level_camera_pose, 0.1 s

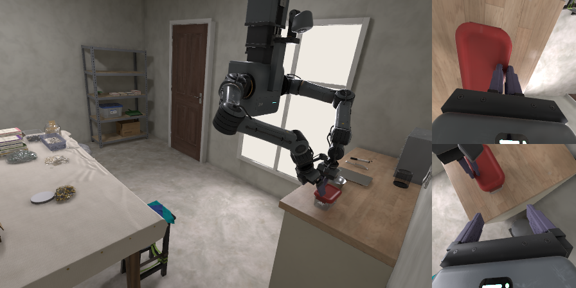R 480 516 938, 52 82 25, 44 0 -90, 94. L 596 590 1088, -9 99 10, -70 -13 70, 11. Base. Camera 814, 3 34 94, 100 -8 0
R620629485552582525544500410094 L649648522491599510430487570011 B500500500

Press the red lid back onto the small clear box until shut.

L648649523494600506430491570000
